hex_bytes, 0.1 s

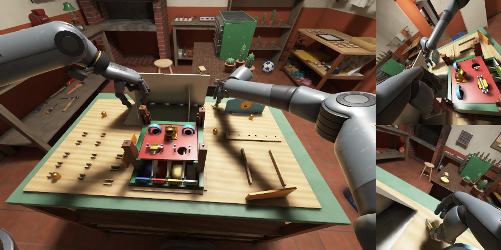R 160 467 646, -21 98 1, 5 0 100, 33, tips 17 22 123, 26 71 125, 6 71 124, -13 40 66. L -178 294 396, -1 100 0, -89 -1 -45, 30, tips 17 -24 124, 26 -70 124, 6 -70 125, -13 -40 67. Base. Head 3 46. Camera 541, 0 72 70, 100 0 0

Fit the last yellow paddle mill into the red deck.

7EC80285E800800800A7A800800800800800800800800800800800800800800800800800800AF7800800800800800800800800800800800800800800800800800
